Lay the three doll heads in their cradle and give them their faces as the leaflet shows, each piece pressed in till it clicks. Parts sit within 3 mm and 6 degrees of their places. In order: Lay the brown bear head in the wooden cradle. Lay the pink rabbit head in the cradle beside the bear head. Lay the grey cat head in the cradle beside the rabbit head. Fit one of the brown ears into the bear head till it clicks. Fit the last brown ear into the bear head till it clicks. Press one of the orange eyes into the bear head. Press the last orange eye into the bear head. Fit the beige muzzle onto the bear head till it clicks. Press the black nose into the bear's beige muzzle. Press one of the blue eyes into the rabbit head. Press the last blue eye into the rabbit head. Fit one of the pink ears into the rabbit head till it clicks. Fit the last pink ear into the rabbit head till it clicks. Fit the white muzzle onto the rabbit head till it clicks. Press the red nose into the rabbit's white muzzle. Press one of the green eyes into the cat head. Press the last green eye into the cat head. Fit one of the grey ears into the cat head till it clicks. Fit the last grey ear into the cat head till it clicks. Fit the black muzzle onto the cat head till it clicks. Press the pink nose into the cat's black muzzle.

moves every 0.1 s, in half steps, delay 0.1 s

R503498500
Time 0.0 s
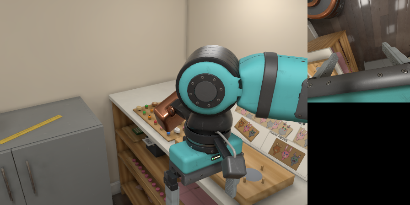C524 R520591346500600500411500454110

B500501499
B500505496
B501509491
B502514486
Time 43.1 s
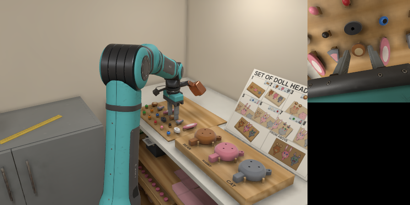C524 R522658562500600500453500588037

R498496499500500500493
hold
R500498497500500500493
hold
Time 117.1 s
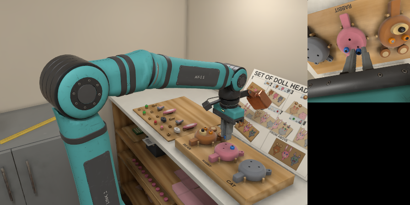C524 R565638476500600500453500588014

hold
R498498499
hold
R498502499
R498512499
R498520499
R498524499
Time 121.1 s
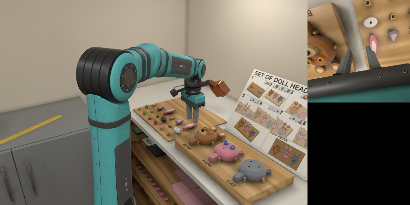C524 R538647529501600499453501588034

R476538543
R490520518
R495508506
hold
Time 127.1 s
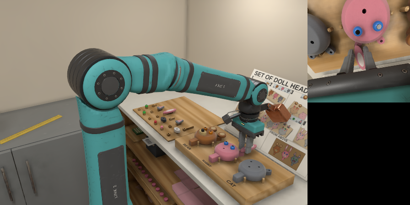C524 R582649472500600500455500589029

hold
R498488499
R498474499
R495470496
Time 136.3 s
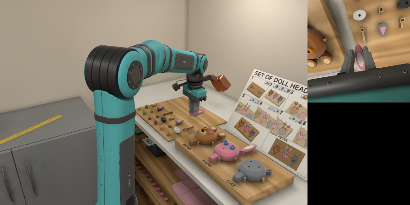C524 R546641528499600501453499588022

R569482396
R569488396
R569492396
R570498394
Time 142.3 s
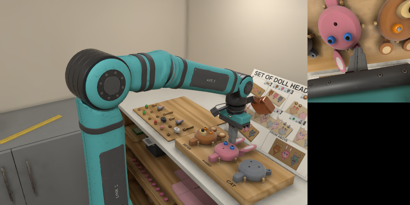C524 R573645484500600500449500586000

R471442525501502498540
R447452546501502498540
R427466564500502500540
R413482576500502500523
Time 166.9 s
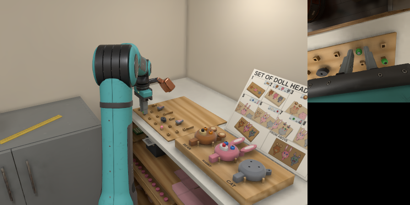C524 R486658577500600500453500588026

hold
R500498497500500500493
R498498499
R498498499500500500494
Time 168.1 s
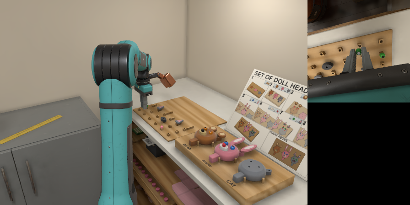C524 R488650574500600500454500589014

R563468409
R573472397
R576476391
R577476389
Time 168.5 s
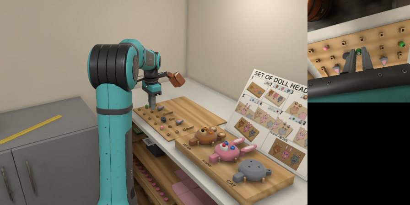C524 R500645557499600500454500589014

R577476389
R577476392
R576476391
R577476389
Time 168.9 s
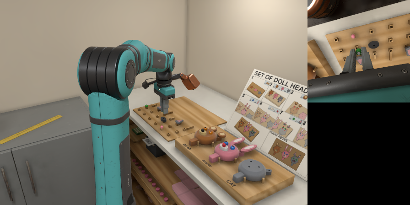C524 R514641538499600500454500589014

R577476389
R578476391
R578476391
R578476391
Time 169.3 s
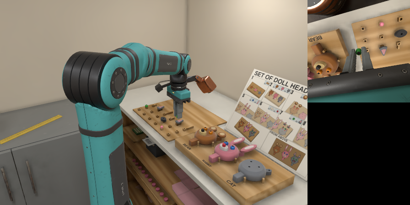C524 R528637518499600500454499589014

R577476389
R577478389
R578482391
R578488391
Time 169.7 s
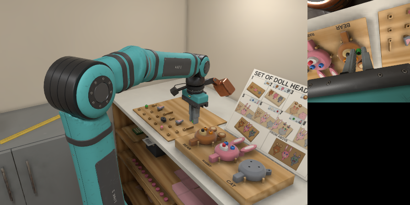C524 R542633498499600500454499589014

R578494388
R578496388
R580496389
R580498389
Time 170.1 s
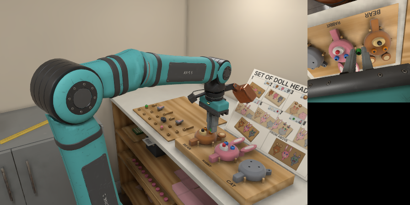C524 R556633479499600501454499589014

R580502389
R578504388
R580508389
R577508392
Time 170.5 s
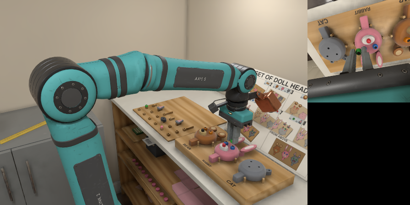C524 R570634459499600501454499589014

R575510395
R563512412
R545518436
R526516464
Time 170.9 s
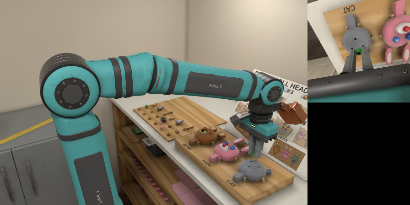C524 R582636443499600500454499589014

hold
hold
hold
hold
hold
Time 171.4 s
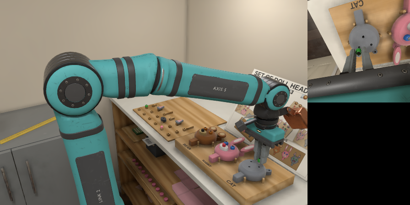C524 R583638441500600500454500589014

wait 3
R499508502500498500500
R499518502
R499524502
R498522499
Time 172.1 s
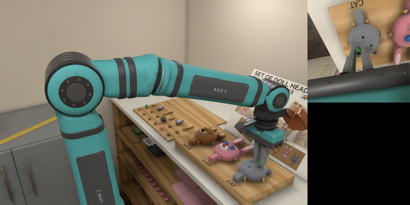C524 R584641441500600499453500588014

R498520499501500498500
R498518499
R497516500
R497516500
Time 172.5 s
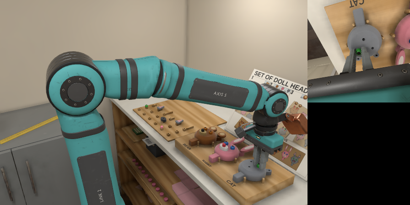C524 R584643441501600500453500588014

hold
R498514499
R498508499
R498502499
R498500499
hold
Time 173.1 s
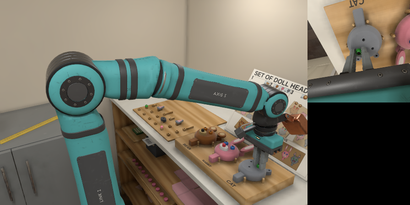C524 R583644441500600500453500588014

hold
R498500499500500500510
R498500499500500500506
hold
hold
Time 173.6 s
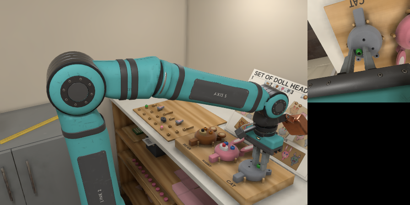C524 R584644441500600500453500588020

hold
R497490500
R497480500
R500468500
R497460503
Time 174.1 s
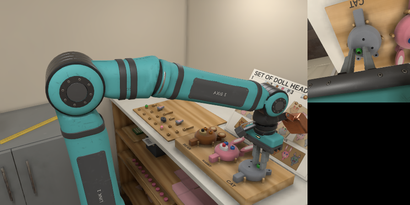C524 R583641441500600500453500588020

R483462525
R466470552500500500505
R446482581
R435490600
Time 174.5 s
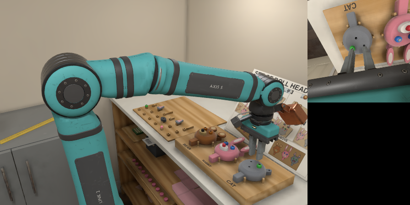C524 R579636449500600500453500588025

R429494610
R428496615
R426498616
R426500616
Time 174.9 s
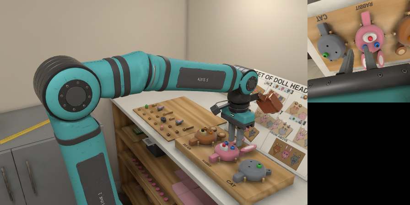C524 R566635469501600499453501588025

R426500616
R426498616
R426498616
R426498616
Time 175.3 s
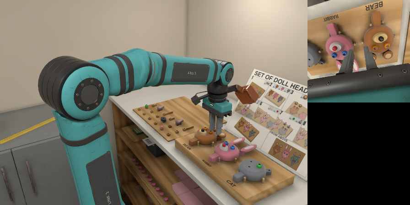C524 R553635490501600499453501588025

R428502615
R428506615
R428510615
R428516615
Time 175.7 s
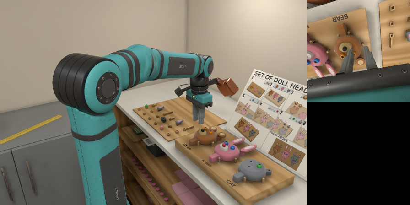C524 R540636511501600499453501588025

R426518613
R426518613
R426518613
R428518615
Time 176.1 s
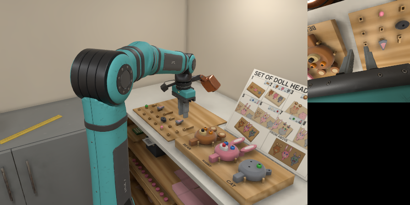C524 R527640532501600499453501588025

R428518615
R429518613
R429518613
R429518613
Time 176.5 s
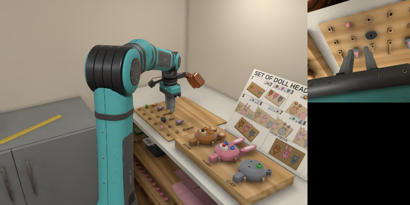C524 R515643553501600500453501588025

R428518615
R428518615
R429518613
R429518613
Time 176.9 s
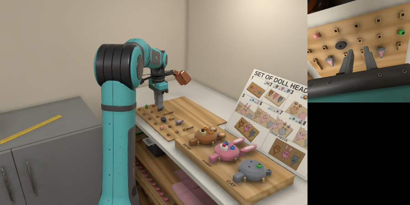C524 R502647574501600500453501588025

R430518609
R434518601
R450520576
R468520549
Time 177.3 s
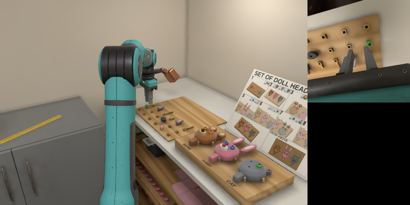C524 R490651592501600499453501588025

R486514522
hold
hold
hold
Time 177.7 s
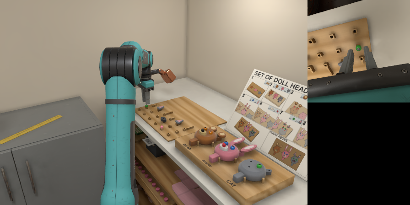C524 R489653595500600500453500588025

hold
hold
R500496497
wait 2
R500506497
R500516497500502500500
R500524497
R500524497
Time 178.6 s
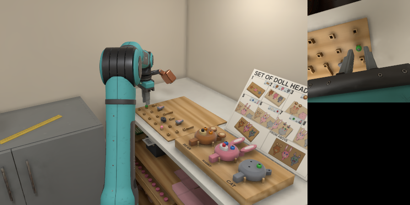C524 R489655595500600500453500588025

R498516499
hold
hold
hold
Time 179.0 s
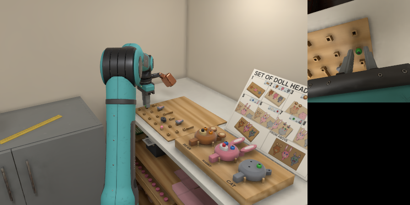C524 R489658595500600500454500589025

R500496497500500500493
hold
R500496497500500500493
hold
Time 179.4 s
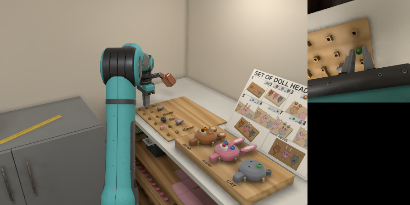C524 R489658595500600500454500589015

R498498499500500500494
hold
R498496499
R498486496
R498474496
R500460497
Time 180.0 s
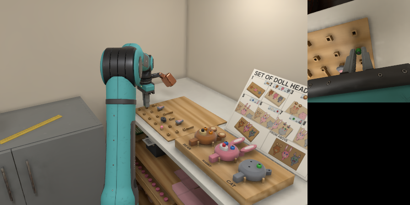C524 R489657595500600500454500589014

R501452496
R515454473
R530458447
R549466418
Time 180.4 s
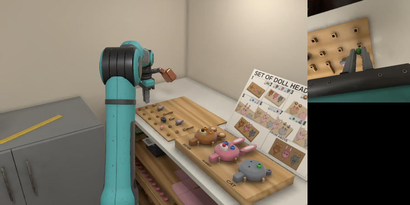C524 R490650593500600500454500589014

R559472401
R566478393
R567478389
R567480389
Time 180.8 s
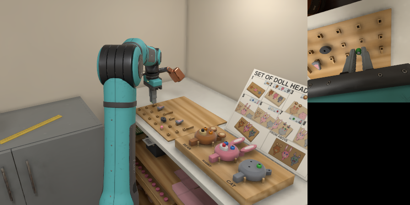C524 R501645575499600500454500589014

R567478389
R566478390
R566478390
R566478390
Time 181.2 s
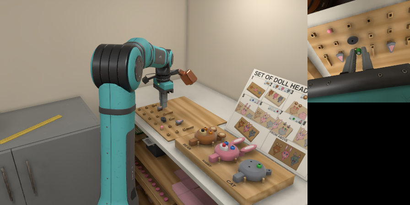C524 R513642556499600500454500589014

R567480389
R567480389
R568478390
R568478390
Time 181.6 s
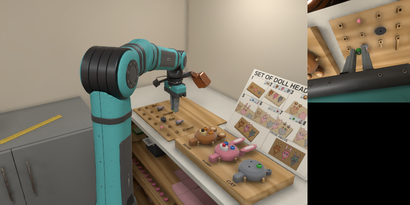C524 R525639536499600500454499589014

R568480390
R567478389
R567478389
R567480389
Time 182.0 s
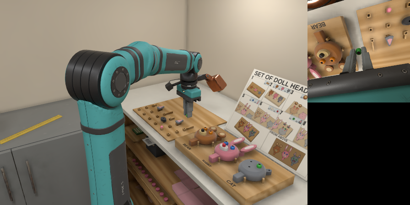C524 R538635516499600500454499589014

R567482389498498499500
R568488390
R568494390
R567502389
